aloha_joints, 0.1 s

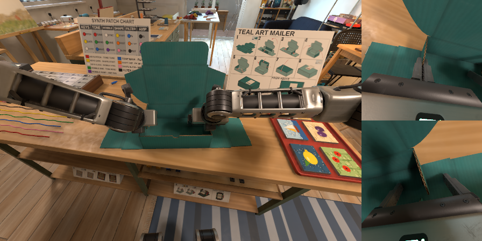R joints 82 37 -97 113 48 -78 86, 484 -116 18, 52 -2 -86, -5 -100 0, 105. L joints 107 30 -127 121 40 -64 109, 488 108 48, 69 -2 -72, -3 -100 0, 3. Torso joints 345. Base. Head -3 45. Camera 119 -4 401, 71 -4 -70, -5 -100 0
[1.874, 0.523, -2.209, 2.105, 0.691, -1.121, 1.908, 0.03, 1.432, 0.643, -1.696, 1.976, 0.839, -1.358, 1.501, 0.95, 0.345, 0.000, 0.000, 0.000, -0.053, 0.784]

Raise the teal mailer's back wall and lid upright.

[1.870, 0.517, -2.211, 2.098, 0.703, -1.118, 1.901, 0.04, 1.418, 0.641, -1.713, 1.973, 0.817, -1.359, 1.512, 0.95, 0.345, 0.000, 0.000, 0.000, -0.052, 0.784]
